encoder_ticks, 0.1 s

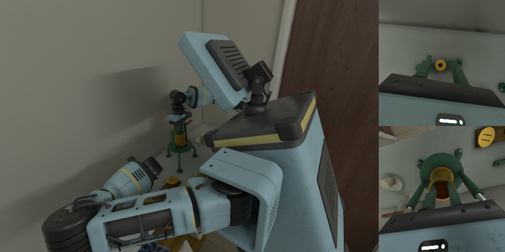R joints 120 23 -84 87 -85 99 -121, 530 -92 193, 0 0 -100, -9 100 0, 29. L joints 111 55 -105 127 -144 67 82, 519 222 66, 65 -4 -76, -7 -100 -1, 48. Torso joints 425. Base. Camera -58 530 636, 58 -70 -43, -78 -63 -3
3418,2308,1093,3039,1079,3169,676,29,3312,2676,857,3492,412,2812,2984,48,425,0,0,2048

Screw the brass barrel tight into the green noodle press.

3420,2309,1089,3037,1082,3167,980,35,3312,2675,857,3491,412,2812,2984,48,425,0,0,2048
